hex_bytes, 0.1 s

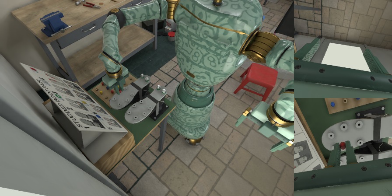R -149 640 499, 0 100 1, 69 -1 72, 14. L 343 524 216, 0 100 0, 69 0 -73, 110. Base. Camera 830, -2 82 58, 100 2 0

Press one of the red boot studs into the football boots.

6E679B7F7800800800FF5800800800800800800000800800800
